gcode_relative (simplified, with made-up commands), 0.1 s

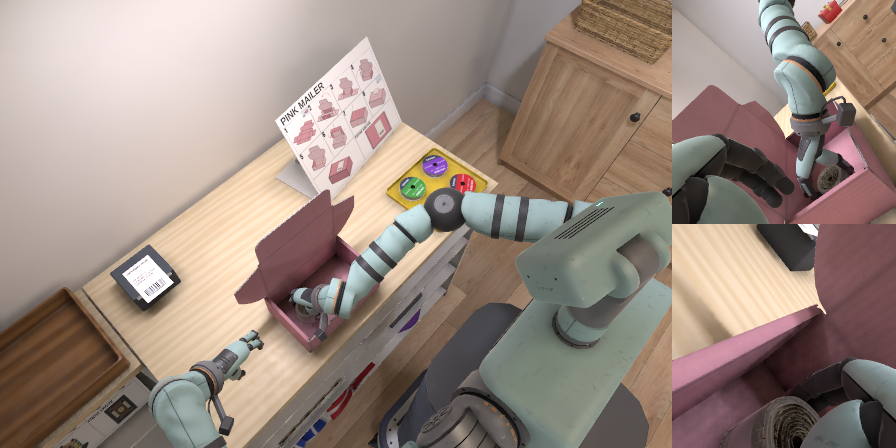R 484 174 35, 0 0 -100, 99 17 0, 48, tips 12 7 105, 18 67 105, 3 69 105. L 431 363 203, 7 -25 -97, -24 93 -26, 47, tips 13 -10 105, 18 -69 105, 4 -70 105. Base. Camera 102 430 1131, 39 -37 -84, -71 -70 -2

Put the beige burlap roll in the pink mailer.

T1 G91 G1 X0.0 Y0.0 Z0.0 A0.0 B0.0 C0.0 S33.7
T1 M100 (thumb) 0.0 -5.4 1.0
T1 M100 (index) 0.4 3.6 1.1
T1 M100 (middle) -0.1 2.1 0.3
T2 G91 G1 X0.0 Y0.0 Z0.0 A0.0 B0.0 C0.0 S47.9
